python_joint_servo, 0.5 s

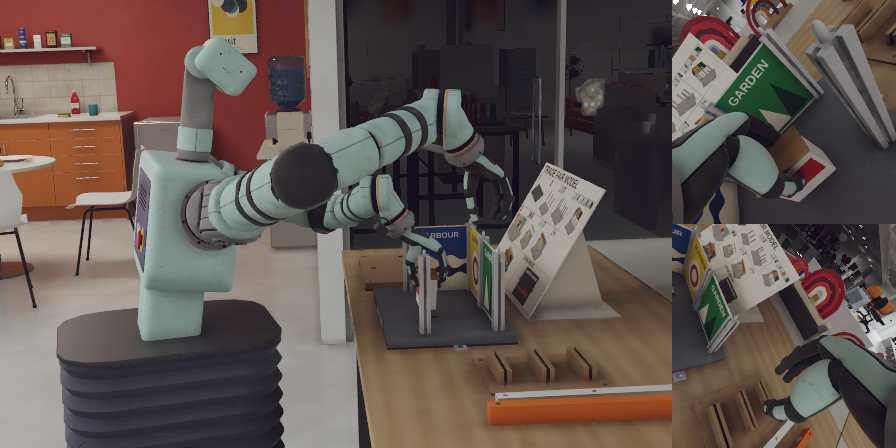R joints 86 105 -58 110 122 -78 42, 481 -373 1132, 0 0 -100, 98 20 0, 31, tips 10 18 104, 18 61 105, 3 62 106. L joints 79 11 -56 93 74 -119 106, 480 -119 954, -1 1 -100, -97 26 1, 29, tips 12 -19 104, 16 -61 105, 2 -60 106. Torso joints 224. Base. Camera -163 -1654 1413, 28 94 -20, 96 -29 -3
right.servo_j([1.496, 1.827, -1.005, 1.918, 2.126, -1.355, 0.730])
right.gripper.move(0.031)
right.move_thumb(0.010, 0.018, 0.104)
right.move_index(0.018, 0.061, 0.105)
right.move_middle(0.003, 0.062, 0.106)
left.servo_j([1.378, 0.188, -0.969, 1.628, 1.288, -2.070, 1.858])
left.gripper.move(0.029)
left.move_thumb(0.012, -0.019, 0.104)
left.move_index(0.016, -0.061, 0.105)
left.move_middle(0.002, -0.060, 0.106)
torso.move(0.224)
base.move(0.000, 0.000, 0.000)

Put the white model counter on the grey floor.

right.servo_j([1.495, 1.828, -1.005, 1.918, 2.127, -1.353, 0.728])
right.gripper.move(0.030)
right.move_thumb(0.010, 0.018, 0.105)
right.move_middle(0.003, 0.062, 0.105)
left.servo_j([1.383, 0.176, -0.963, 1.578, 1.245, -2.010, 1.802])
left.gripper.move(0.014)
left.move_thumb(0.013, -0.023, 0.103)
left.move_index(0.016, -0.058, 0.105)
left.move_middle(0.002, -0.058, 0.105)
